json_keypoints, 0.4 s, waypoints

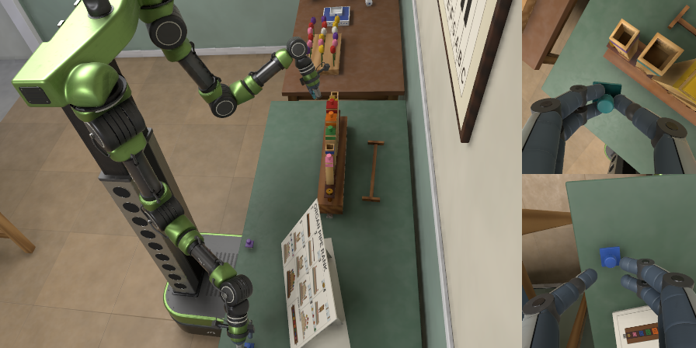R 363 -509 81, 0 0 -100, -4 100 0, 26, tips 0 -22 146, 12 20 147, -12 20 147. L 514 445 294, 9 33 -94, 50 -83 -25, 9, tips 0 13 144, 12 -13 145, -12 -13 146. Base. Camera 695 -962 1481, -21 62 -76, 98 16 -14
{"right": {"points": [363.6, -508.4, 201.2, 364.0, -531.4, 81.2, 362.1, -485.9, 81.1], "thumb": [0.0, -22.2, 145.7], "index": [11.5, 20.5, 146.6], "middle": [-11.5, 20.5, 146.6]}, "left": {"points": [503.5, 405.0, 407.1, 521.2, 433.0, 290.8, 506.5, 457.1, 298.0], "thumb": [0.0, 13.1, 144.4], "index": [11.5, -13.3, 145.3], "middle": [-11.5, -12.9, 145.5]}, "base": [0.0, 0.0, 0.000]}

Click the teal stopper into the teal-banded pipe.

{"right": {"points": [363.4, -508.1, 201.3, 364.2, -531.6, 81.5, 362.4, -486.0, 81.2], "thumb": [0.0, -21.5, 145.6], "index": [11.5, 20.7, 146.2], "middle": [-11.5, 20.7, 146.2]}, "left": {"points": [545.7, 424.0, 448.5, 552.5, 443.5, 329.9, 535.2, 453.4, 332.2], "thumb": [0.0, 5.2, 141.1], "index": [11.5, -8.7, 143.4], "middle": [-11.5, -7.4, 143.5]}, "base": [-0.5, -0.5, 0.000]}
